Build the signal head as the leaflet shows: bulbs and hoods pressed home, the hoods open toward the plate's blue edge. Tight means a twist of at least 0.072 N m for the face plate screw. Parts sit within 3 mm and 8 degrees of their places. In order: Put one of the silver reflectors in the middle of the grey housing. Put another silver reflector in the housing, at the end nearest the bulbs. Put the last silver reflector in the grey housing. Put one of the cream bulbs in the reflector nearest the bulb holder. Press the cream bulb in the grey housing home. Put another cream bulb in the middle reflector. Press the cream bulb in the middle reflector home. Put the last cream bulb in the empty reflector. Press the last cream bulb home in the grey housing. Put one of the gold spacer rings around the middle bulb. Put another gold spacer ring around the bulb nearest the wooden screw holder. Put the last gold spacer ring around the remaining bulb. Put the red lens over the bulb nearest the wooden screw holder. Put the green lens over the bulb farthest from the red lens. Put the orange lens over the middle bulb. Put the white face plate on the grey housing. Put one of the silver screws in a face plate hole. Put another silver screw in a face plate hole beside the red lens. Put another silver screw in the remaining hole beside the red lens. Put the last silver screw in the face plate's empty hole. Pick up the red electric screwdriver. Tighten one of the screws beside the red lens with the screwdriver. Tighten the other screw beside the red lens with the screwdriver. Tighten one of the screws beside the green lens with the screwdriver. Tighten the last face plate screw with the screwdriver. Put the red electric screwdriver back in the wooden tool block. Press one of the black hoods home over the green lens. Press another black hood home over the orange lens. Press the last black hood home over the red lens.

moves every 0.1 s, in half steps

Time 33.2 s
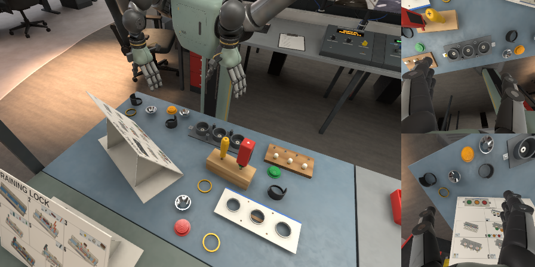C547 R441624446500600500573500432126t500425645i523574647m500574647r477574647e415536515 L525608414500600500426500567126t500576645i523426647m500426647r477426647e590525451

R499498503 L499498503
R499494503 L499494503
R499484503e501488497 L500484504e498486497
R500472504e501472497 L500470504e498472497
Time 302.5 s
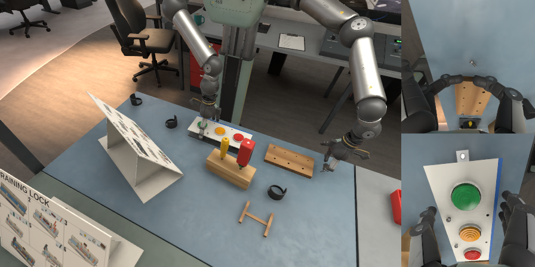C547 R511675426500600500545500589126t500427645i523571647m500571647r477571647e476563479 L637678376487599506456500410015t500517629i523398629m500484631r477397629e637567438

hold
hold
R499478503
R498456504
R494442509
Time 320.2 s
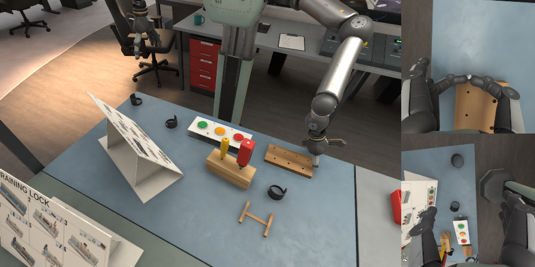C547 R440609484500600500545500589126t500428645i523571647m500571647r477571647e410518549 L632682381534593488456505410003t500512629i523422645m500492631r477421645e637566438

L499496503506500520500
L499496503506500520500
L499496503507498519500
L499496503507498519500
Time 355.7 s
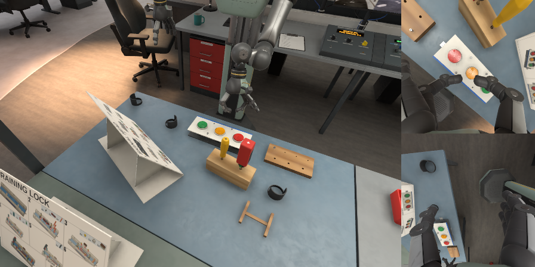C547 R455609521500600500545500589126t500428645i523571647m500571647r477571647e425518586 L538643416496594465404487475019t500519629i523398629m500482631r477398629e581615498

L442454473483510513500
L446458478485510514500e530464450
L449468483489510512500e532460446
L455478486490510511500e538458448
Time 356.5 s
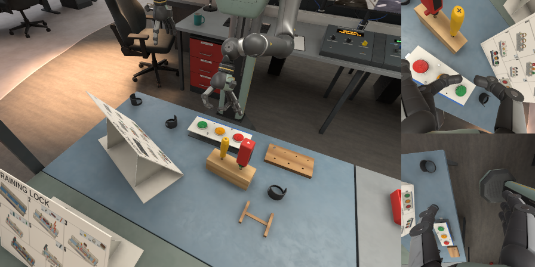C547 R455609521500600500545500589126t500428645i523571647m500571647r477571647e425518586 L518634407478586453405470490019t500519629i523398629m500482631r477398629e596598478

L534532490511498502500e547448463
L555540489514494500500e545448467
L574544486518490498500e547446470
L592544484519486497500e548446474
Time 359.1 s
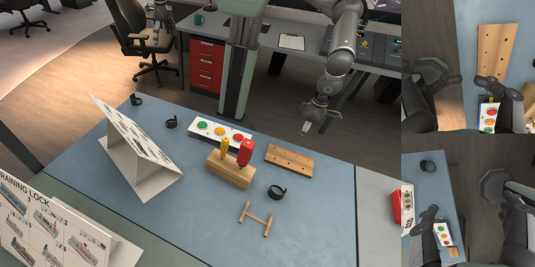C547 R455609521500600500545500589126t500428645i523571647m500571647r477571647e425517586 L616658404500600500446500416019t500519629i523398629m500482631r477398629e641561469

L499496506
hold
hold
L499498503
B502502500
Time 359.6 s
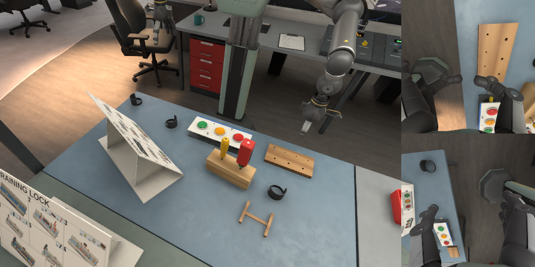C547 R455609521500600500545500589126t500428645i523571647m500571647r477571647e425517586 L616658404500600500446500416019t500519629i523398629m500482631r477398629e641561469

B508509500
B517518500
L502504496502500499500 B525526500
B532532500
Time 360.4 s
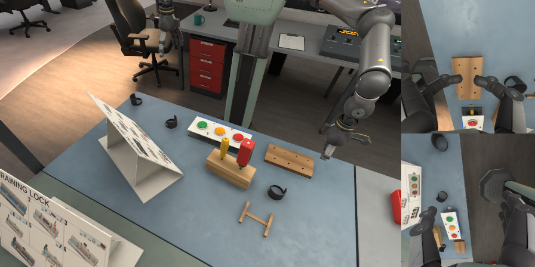C547 R467609488500600500545500589126t500428645i523571647m500571647r477571647e437518552 L628658371500600500446500416019t500519629i523398629m500482631r477398629e652561435

B542544500
B541542500
B536538500
B531532500
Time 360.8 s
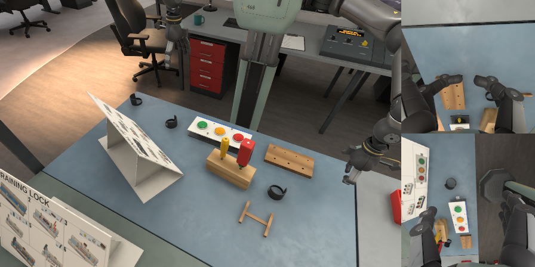C547 R475609466500600500545500589126t500428645i523571647m500571647r477571647e446517528 L636658349500600500446500416019t500519629i523398629m500482631r477398629e662561411

B525525500
B517517501
B508509501
hold
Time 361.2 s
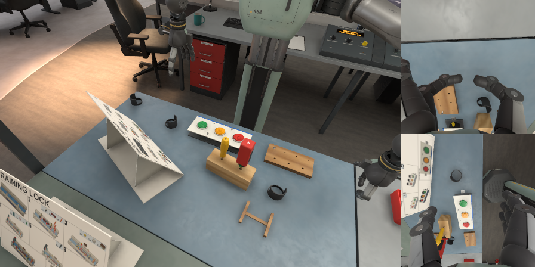C547 R480609452500600500545500589126t500428645i523571647m500571647r477571647e450518518 L641658336500600501446501416019t500519629i523398629m500482631r477398629e666560401

hold
hold
hold
hold
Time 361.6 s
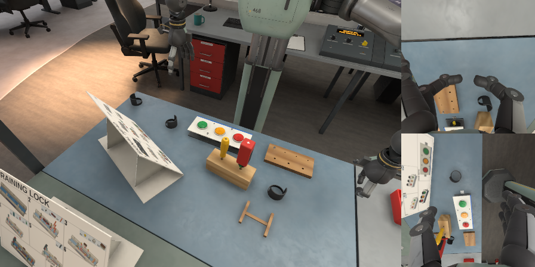C547 R480609454500600500545500589126t500428645i523571647m500571647r477571647e450517518 L641657337500600500446500416019t500519629i523398629m500482631r477398629e666561401

hold
hold
hold
hold
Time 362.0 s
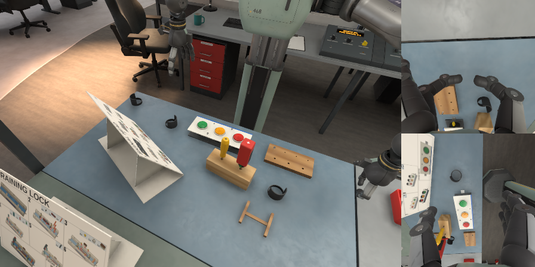C547 R480609453500600500545500589126t500428645i523571647m500571647r477571647e450517517 L641658336500600500446500416019t500519629i523398629m500482631r477398629e666561401

R501502502
R512514492
R524528482
R539546468
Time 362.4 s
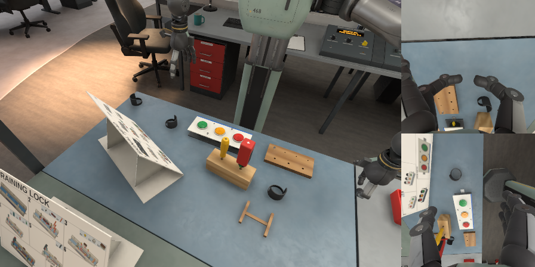C547 R483612451500600500545500589126t500428645i523571647m500571647r477571647e451518513 L641658337500600500446500416019t500519629i523398629m500482631r477398629e666561401

R552562460
R563576453
R568582447e536536396
R570584446499498498500e544540398
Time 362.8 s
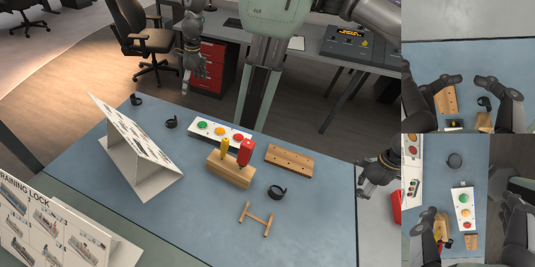C547 R495628440500600501545500589126t500428645i523571647m500571647r477571647e456524493 L641658336500600500446500416019t500519629i523398629m500482631r477398629e666561401

R568584447e547546406
R567588448
R561588454
R550584463
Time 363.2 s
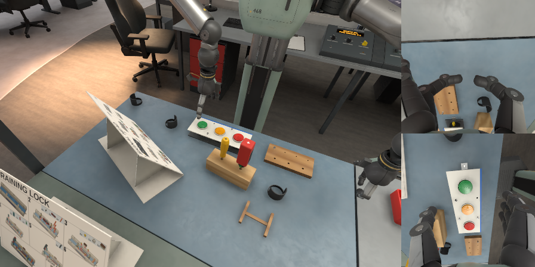C547 R510648427500600501544499590126t500428645i523571647m500571647r477571647e468536473 L641658336500600500446500416019t500519629i523398629m500482631r477398629e666561401

R535576473
R517560487
R505542497
R499522503
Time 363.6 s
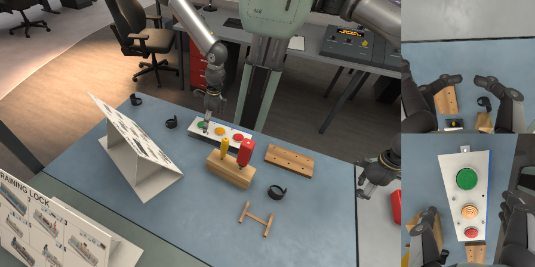C547 R515661423500600501544500590126t500428645i523571647m500571647r477571647e473546466 L641658336500600500446500416019t500519629i523398629m500482631r477398629e666561401

hold
hold
R499498503
hold
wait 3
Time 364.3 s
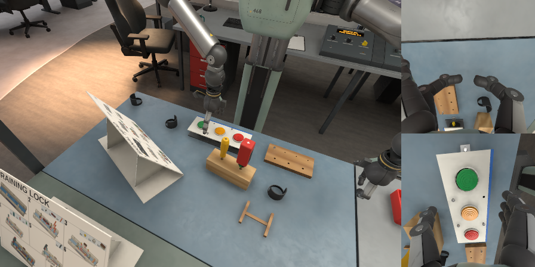C547 R515663423500600500544500590126t500428645i523571647m500571647r477571647e473547466 L641658336500600500446500416019t500519629i523398629m500482631r477398629e666561401

hold
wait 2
R500514504
R500530504t500504502i500498501m500498501r500498501
R500538504t500501500i500499500m500499500r500499500e512522490
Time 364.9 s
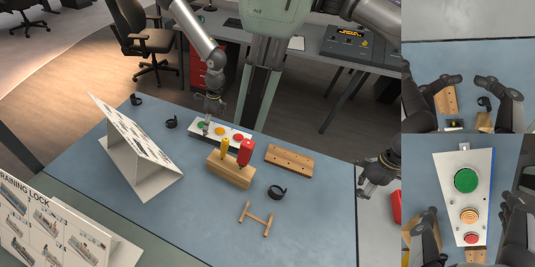C547 R515667423500600500544500590125t500428645i523571647m500571647r477570647e474549466 L641658336500600500446500416019t500519629i523398629m500482631r477398629e666561401

R502540503499498498500t500503500i500498500e511526491
R501538502t500507502i500496501m500497501r500497501e505536497
R498532501t500513503i500493502m500494502r500494502e499544503
R498516504t500498499i500501499m500500499r500500499e498530504
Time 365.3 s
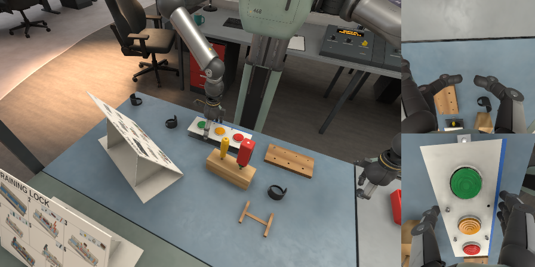C547 R516676423501600500543500590113t500436647i523566648m500567648r477566648e475556465 L641658336500600500446500416019t500519629i523398629m500482631r477398629e666561401

R499504506i500503499
Rt500491497
Rt500495498
Rt500498499m500501500r500501500
hold
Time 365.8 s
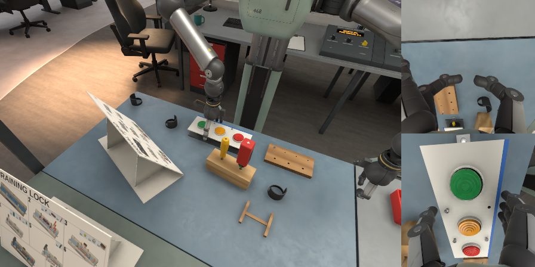C547 R516676424500600500543500590123t500429645i523569647m500569646r477569646e474558466 L641658336500600500446500416019t500519629i523398629m500482631r477398629e666561401

R498498501
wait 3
Rt500504500i500497500m500496500r500497500
Rt500506500i500495500m500495500r500495500
Rm500495500
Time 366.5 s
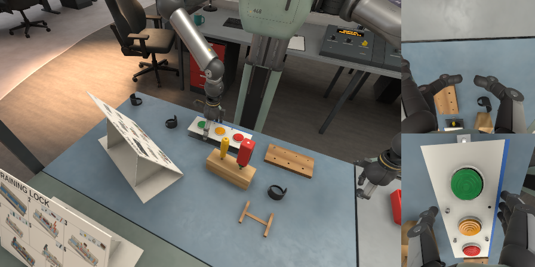C547 R515676423500600500543500590117t500432645i523567647m500566647r477567647e474557466 L641658336500600500446500416019t500519629i523398629m500482631r477398629e666561401

Ri500496500m500495500r500496500
Rt500502500i500496500m500495500r500495500
Rt500502500i500496500m500495500
Rt500501500i500496500m500501500r500495500
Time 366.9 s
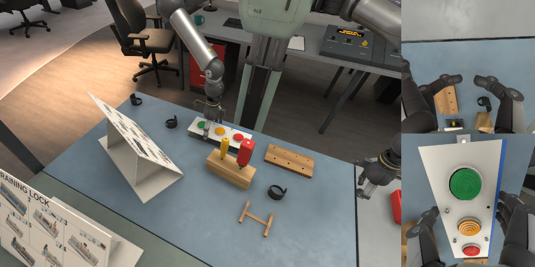C547 R516676424500600500543500590111t500434645i523562647m500563646r477561646e474558466 L641658336500600500446500416019t500519629i523398629m500482631r477398629e666561401

Rt500502501i500499500m500499500r500499500
Rt500507502i500497501m500496501r500497501
Rt500513502i500495501m500492501r500494501
Rt500514502i500493501r500493501
Rt500514502i500492501m500491501r500491501
Ri500491501
Rm500491501
Ri500492501
hold
R502498503
R502498503500502500500
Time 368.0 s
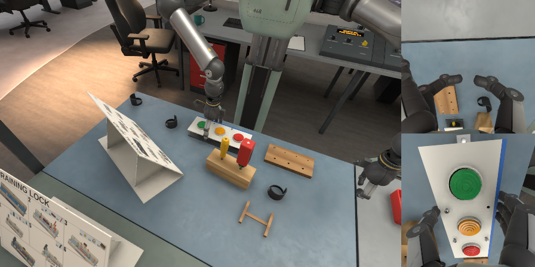C547 R516676424500600500543500590107t500436645i523561647m500561646r477561647e474558466 L641658336500600500446500416019t500519629i523398629m500482631r477398629e666561401

hold
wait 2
R500498504
hold
R499498506
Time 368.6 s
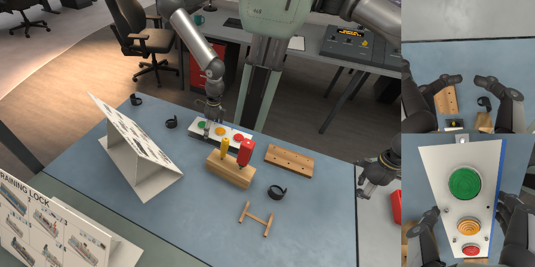C547 R516676424500600500544500590107t500436645i523561647m500561646r477560647e474558466 L641658336500600500446500416019t500519629i523398629m500482631r477398629e666561401

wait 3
Rt500507501i500496501m500496501r500496501
Rt500501500i500500501m500500501r500500501
Rt500499500i500501500m500501500r500501500
Ri500501500
Rt500499501i500501500m500501500r500501500
Ri500501500
Rt500496500i500505500m500505500r500505500
Rt500493500i500508500m500508500r500508500
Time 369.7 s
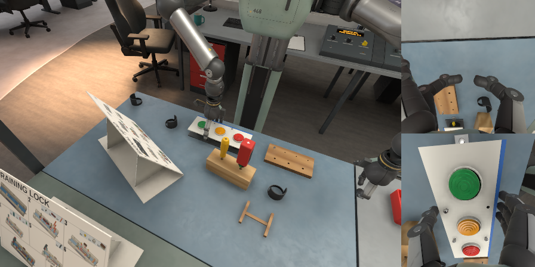C547 R516676424500600500544500590116t500431645i523565647m500565647r477565647e474558466 L641658336500600500446500416019t500519629i523398629m500482631r477398629e666561401

hold
Rt500497500m500504500r500504500
hold
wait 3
R499478503
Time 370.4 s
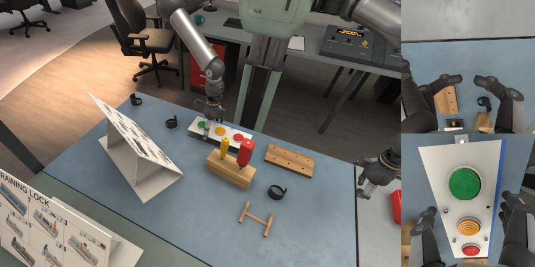C547 R516676424500600500544500590126t500427645i523571647m500571647r477571647e474558466 L641658336500600500446500416019t500519629i523398629m500482631r477398629e666561401

R499456503
R493438507
R484424515
R467412526500498500500
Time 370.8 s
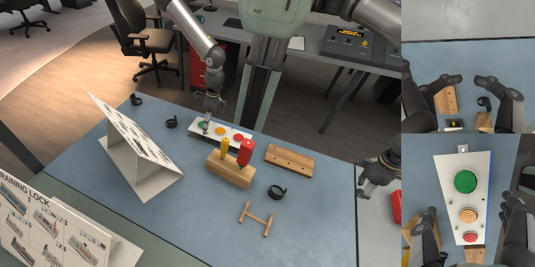C547 R515663425500600500544500590126t500427645i523571647m500571647r477571647e470550469 L641658336500600500446500416019t500519629i523398629m500482631r477398629e666561401

R451406538e457434548
R440404547501500502500e453432561
R436404552e450438574
R433408552e454446581
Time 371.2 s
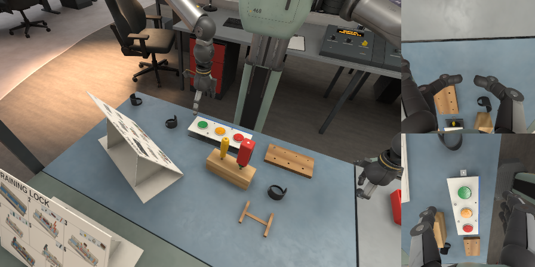C547 R503642435500600499543501590126t500427645i523571647m500571647r477571647e459535483 L641658336500600500446500416019t500519629i523398629m500482631r477398629e666561401

R433408552e461450584
R432406553e464454592
R433410552e469460593
R438418549e480466581
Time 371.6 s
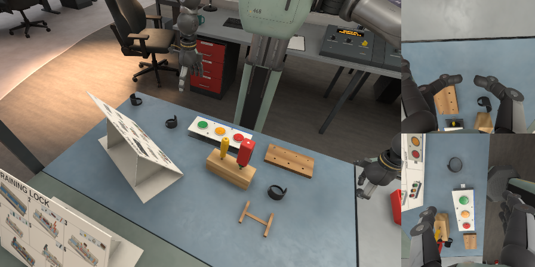C547 R488622446500600499543500590126t500427645i523571647m500571647r477571647e451525505 L641658336500600500446500416019t500519629i523398629m500482631r477398629e666561401

R449430542e492460566
R461448532e499466548
R475464521
R488482510
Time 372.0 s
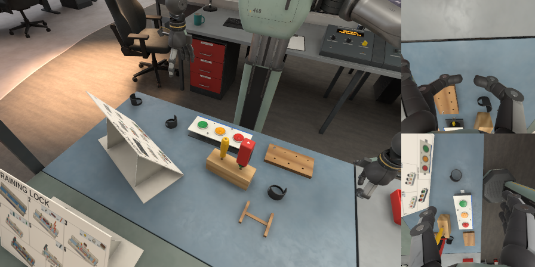C547 R480610453501600500543500590126t500427645i523571647m500571647r477571647e450519518 L641658337500600500446500416019t500519629i523398629m500482631r477398629e666561401

R495494503
hold
hold
L488498519
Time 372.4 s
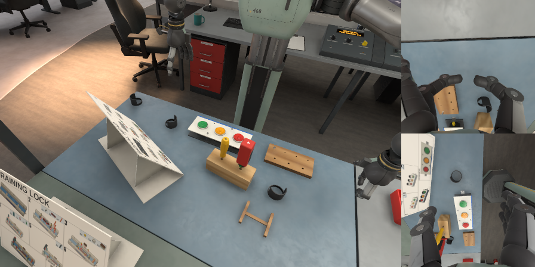C547 R479609453500600500543500590126t500427645i523571647m500571647r477571647e450518518 L641658336500600500446500416019t500519629i523398629m500482631r477398629e666561401

L475498535500502500500
L462500552
L449502568500504500500
L438504582500506500500
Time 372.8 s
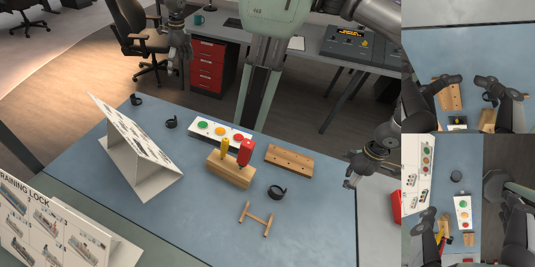C547 R479609453500600500543500590126t500427645i523571647m500571647r477571647e450518518 L634658345500600500445501416019t500519629i523398629m500482631r477398629e671561403

L433504588500506500500
L429504593500506500500
L427504594500506500500
L429504593501506502500
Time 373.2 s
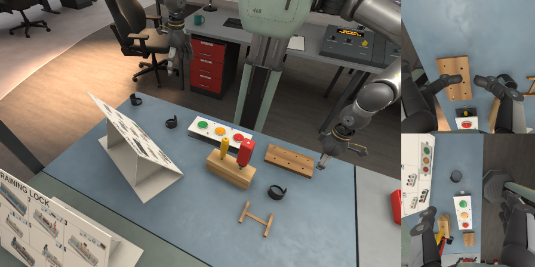C547 R479609453500600500543500590126t500427645i523571647m500571647r477571647e450518518 L617660367501600500441500419019t500519629i523398629m500482631r477398629e674563405

L426506592501508502500e475496487
L427508594501508502500e462494481
L431510589500506500500e455504481
L433520588500506500500e447506479
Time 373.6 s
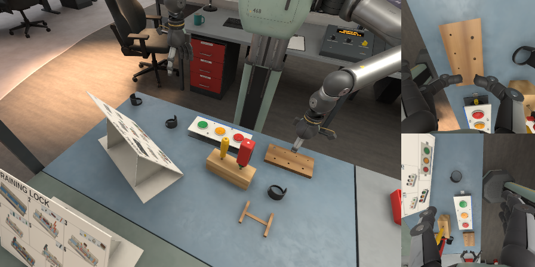C547 R479609453500600500543500590126t500427645i523571647m500571647r477571647e450518518 L604662384500600500437500422019t500519629i523398629m500482631r477398629e667563402

L438526582501506502500e441510481
L454534562503504501500
L470542543
L487540520
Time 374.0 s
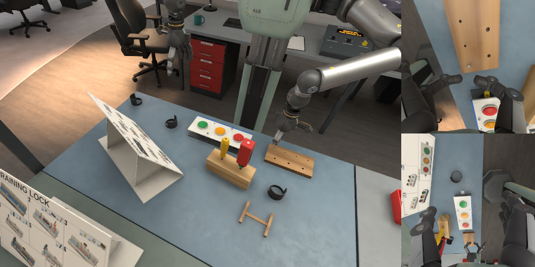C547 R479609453500600500543500590126t500427645i523571647m500571647r477571647e450518518 L591669400500600500435501424019t500519629i523398629m500482631r477398629e657567399

L497534507
L501520502
hold
hold
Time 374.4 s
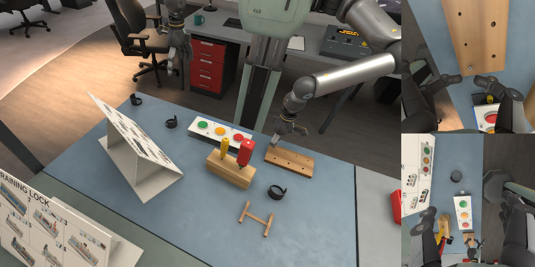C547 R479609453500600500543500590126t500427645i523571647m500571647r477571647e450519518 L590675401500600501435501424019t500519629i523398629m500482631r477398629e655570399

hold
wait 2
L502500499
hold
hold
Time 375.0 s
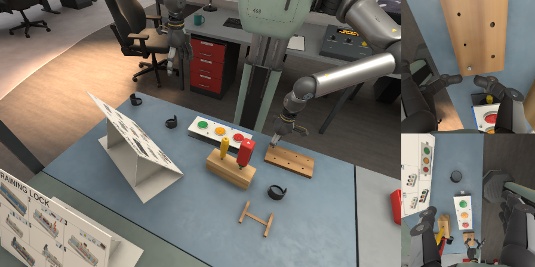C547 R479609453500600500543500590126t500427645i523571647m500571647r477571647e450519518 L590675401500600500435501424019t500519629i523398629m500482631r477398629e656570399

L503498501
hold
hold
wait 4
L500514500
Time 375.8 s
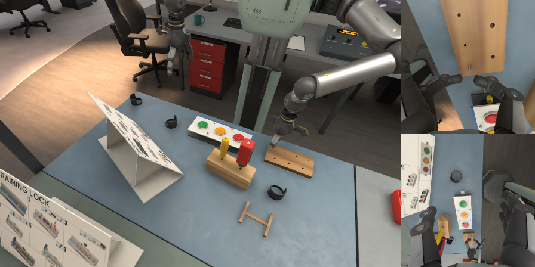C547 R479609453500600500543500590126t500427645i523571647m500571647r477571647e450519518 L591675401500600500435501424019t500519629i523398629m500482631r477398629e656570399

L499528498
L501534497
L502532499
L501518502
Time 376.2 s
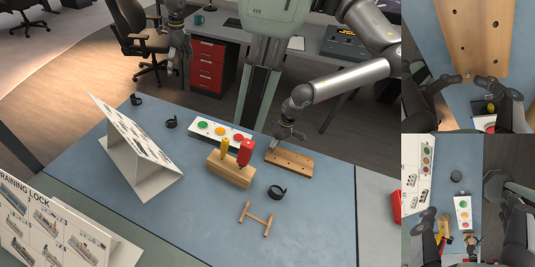C547 R479609453500600500543500590126t500427645i523571647m500571647r477571647e450519518 L590682400500600501434501424019t500519629i523398629m500482631r477398629e654574400

hold
hold
Lt500498500m500502500
Lt500495500m500505500
Lm500505500
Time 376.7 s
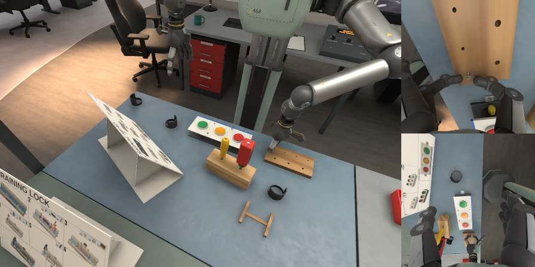C547 R479609453500600500543500590126t500427645i523571647m500571647r477571647e450519518 L590683400500600500434501424016t500518629i523398629m500484631r477398629e654574400

Lt500496500m500505500
Lt500496500m500505500
Lm500505500
Lt500496500m500505500
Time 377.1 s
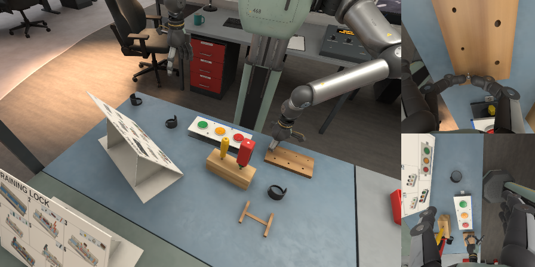C547 R479609453500600500543500590126t500427645i523571647m500571647r477571647e450519518 L590683400500600500435500424006t500513629i523398629m500490631r477398629e654574400

Lt500496500m500506500
Lt500500498i500500501m500502498
Lt500498497i500504503m500505496r500504503
Li500506505r500506505
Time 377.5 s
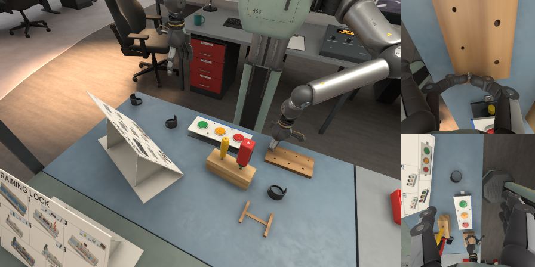C547 R479609453500600500543500590126t500427645i523571647m500571647r477571647e450519518 L590682400500600500435500424003t500512629i523398629m500492631r477398629e654574400

Lt500496498i500506505m500506497r500506505
Li500506505r500506505
Li500506505r500506505
Li500507505r500507505
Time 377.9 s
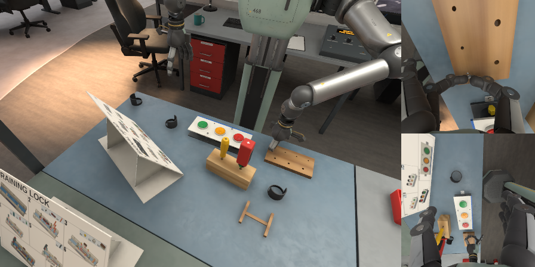C547 R479609453500600500543500590126t500427645i523571647m500571647r477571647e450519518 L590683400500600500435500424002t500512628i523406636m500492630r477405636e654574400

L501496502i500507504r500507505
L501480502i500507504r500504503
L499462503i500507504r500504502
L483454511i500507504r500501501
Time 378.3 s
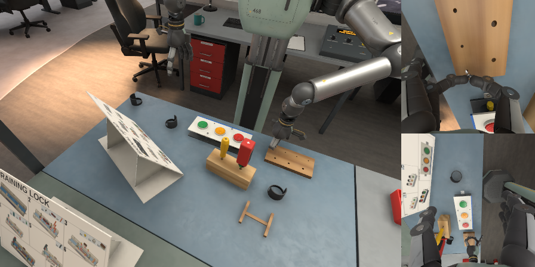C547 R479609453500600500543500590126t500427645i523571647m500571647r477571647e450519518 L590680400500600500435500424001t500512629i523413640m500493630r477411640e655572400

L461454520i500507504m500506497
L432458534t500497499m500505498r500501501
L409462543500498500500t500498499i500499499m500503498r500498498e404480483
L397464551i500494497r500495496e379462485
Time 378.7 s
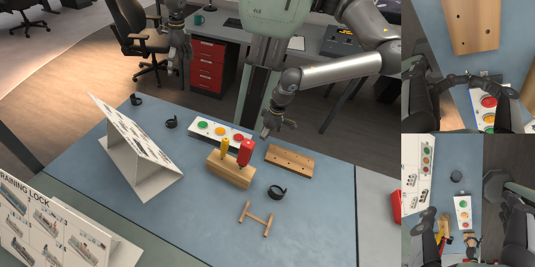C547 R479609453500600500543500590126t500427645i523571647m500571647r477571647e450518518 L576670407500600500435500424001t500512629i523420644m500493631r477412641e642569397

L393468551500498500500i500492496m500502498r500493495e374456492
R502498503 L394472553500496500500i500493496
L394472553e380480517
L394476553500498500500e377472526
